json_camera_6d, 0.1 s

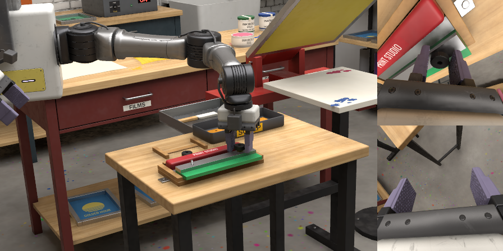R -412 -40 1494, 68 68 28, -2 40 -92, 94. L 129 51 1587, 6 95 32, 94 6 -35, 35. Camera 608, -6 -95 -32
{"right": {"position": [-0.412, -0.040, 1.494], "rotation": [0.737, -0.615, -0.280, -0.016, 0.399, -0.917], "gripper": 0.094}, "left": {"position": [0.129, 0.051, 1.587], "rotation": [0.346, -0.317, 0.883, 0.936, 0.056, -0.347], "gripper": 0.035}}

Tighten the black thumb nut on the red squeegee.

{"right": {"position": [-0.412, -0.040, 1.494], "rotation": [0.736, -0.616, -0.280, -0.015, 0.398, -0.917], "gripper": 0.094}, "left": {"position": [0.129, 0.051, 1.587], "rotation": [0.350, -0.317, 0.881, 0.935, 0.057, -0.351], "gripper": 0.015}}
